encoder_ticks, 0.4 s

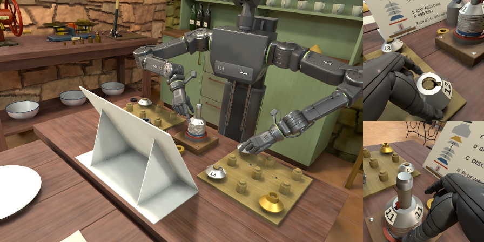R joints 63 46 -74 118 59 -49 64, 470 -21 882, -19 50 -85, 94 35 0, 57, tips 13 -8 104, 12 85 105, 6 37 58, -8 34 51, -18 33 47. L joints 76 76 -105 113 112 -24 -3, 429 220 802, -23 -48 -85, -91 42 0, 45, tips 12 1 105, 13 -76 106, 5 -36 58, -8 -34 52, -17 -33 47. Torso joints 649. Base. Camera 1342 441 1346, -78 -45 -45, -53 84 8
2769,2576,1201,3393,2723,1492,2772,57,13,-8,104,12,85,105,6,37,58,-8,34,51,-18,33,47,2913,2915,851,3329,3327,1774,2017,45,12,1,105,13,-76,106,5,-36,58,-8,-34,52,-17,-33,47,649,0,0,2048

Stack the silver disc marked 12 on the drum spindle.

2775,2777,1218,3416,3029,1557,2431,59,13,-9,104,12,87,105,5,36,62,-8,34,55,-17,33,50,2989,2910,907,3354,3370,1638,2017,30,13,-11,106,13,-64,106,5,-36,54,-8,-34,49,-17,-33,44,649,0,0,2048
